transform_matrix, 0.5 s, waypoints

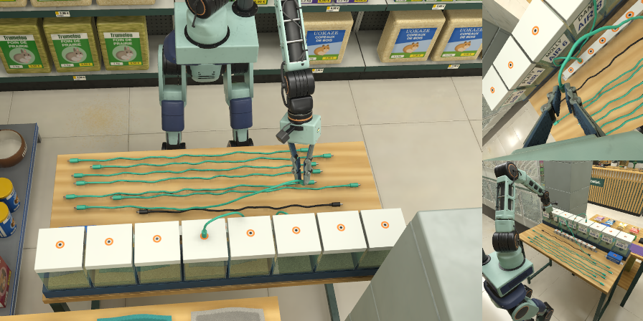R 602 231 997, 41 10 -91, -41 -86 -29, 12. Camera 1407 -89 2280, -56 10 -82, 9 99 6
matrix: 0.814 -0.413 0.409 0.602 -0.491 -0.865 0.105 0.231 0.310 -0.286 -0.907 0.997; gripper: 0.012

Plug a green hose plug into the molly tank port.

matrix: 0.736 -0.043 0.676 0.626 -0.066 -0.998 0.009 0.197 0.674 -0.051 -0.737 1.046; gripper: 0.000
